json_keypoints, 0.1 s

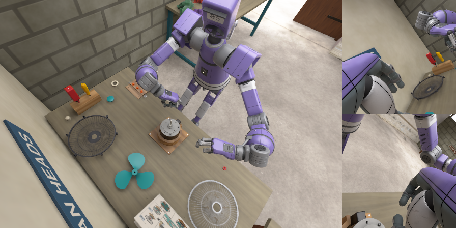R 410 51 279, 6 22 -97, -71 69 11, 9, tips 17 30 107, 18 64 107, 6 43 74, -10 40 66. L 493 321 342, 28 -50 -82, -41 71 -58, 46, tips 15 -16 124, 24 -77 126, 6 -77 126, -10 -40 66. Base. Camera 807 341 1040, -41 -30 -86, -69 72 8
{"right": {"points": [402.2, 24.0, 396.1, 419.8, 40.9, 277.7, 399.3, 60.7, 281.0], "thumb": [17.3, 30.0, 106.7], "index": [17.7, 64.0, 107.4], "middle": [6.3, 43.5, 73.7], "ring": [-10.0, 40.2, 65.7]}, "left": {"points": [459.6, 381.0, 440.0, 479.9, 343.9, 323.0, 506.7, 297.4, 360.8], "thumb": [15.0, -16.2, 124.4], "index": [24.0, -76.7, 125.7], "middle": [6.0, -76.8, 125.7], "ring": [-10.2, -40.4, 66.0]}, "base": [0.0, 0.0, 0.000]}

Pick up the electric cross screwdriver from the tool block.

{"right": {"points": [402.0, 22.7, 396.1, 419.8, 39.7, 277.8, 399.1, 59.7, 281.1], "thumb": [17.2, 30.1, 106.7], "index": [17.7, 63.5, 107.1], "middle": [6.3, 43.6, 74.0], "ring": [-9.9, 40.2, 65.4]}, "left": {"points": [459.7, 379.8, 440.4, 479.9, 343.1, 323.2, 506.9, 296.2, 361.2], "thumb": [14.6, -16.2, 124.4], "index": [23.9, -77.1, 125.7], "middle": [5.9, -77.2, 125.6], "ring": [-10.2, -40.4, 65.4]}, "base": [3.2, -18.9, 0.020]}
